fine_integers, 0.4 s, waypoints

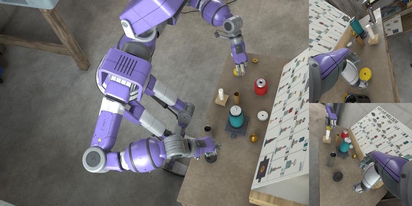R 382 -293 183, 1 0 -100, 71 71 1, 58, tips 15 10 124, 24 84 126, 6 83 125, -10 40 66. L 366 232 35, 1 0 -100, -50 86 0, 57, tips 15 -11 124, 24 -83 125, 6 -82 125, -10 -40 66. Base. Camera 709 -817 1527, -38 42 -82, 91 35 -23
38200,-29303,18298,12015,28946,43,5848,1488,991,12430,2362,8370,12566,637,8310,12490,-1000,4042,6602,36603,23166,3501,-8192,30256,-3,5652,1511,-1120,12444,2357,-8298,12546,601,-8247,12533,-998,-4018,6648,0,0,0

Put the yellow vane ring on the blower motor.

38184,-29292,18283,12011,28952,26,5849,1496,1000,12432,2359,8387,12566,633,8322,12490,-1003,4027,6533,36503,23207,1263,-8217,30368,29,5671,1514,-1041,12443,2362,-8308,12546,603,-8183,12531,-998,-4018,6659,-12,17,-1
